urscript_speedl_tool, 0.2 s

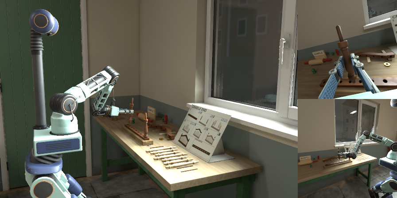R -145 396 2025, 80 15 59, 59 2 -81, 24. Base. Camera 592, 0 15 99, 100 0 0

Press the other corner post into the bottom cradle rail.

speedl(in_tool([0.000, -0.214, 0.096, 0.22, 0.27, -0.08]), a=5)
rq_move(255)
set_base([0.000, 0.000, 0.00])
